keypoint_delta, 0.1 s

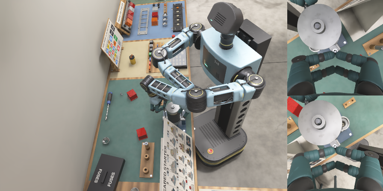R 58 1169 719, -25 95 18, 59 0 81, 0, tips 19 -8 109, 19 9 109, -19 6 108, -19 -6 108. L -74 1170 750, 25 95 -17, -59 1 -80, 0, tips 19 8 108, 19 -8 109, -19 -6 107, -19 6 107. Base. Camera 2124, -13 80 59, 99 16 0

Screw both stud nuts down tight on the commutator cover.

R510500533497501448473501464t500498500i500502500m500502500r500498500 L489501468528499533504499550t500502500i500498500m500498500r500502500 B500500500
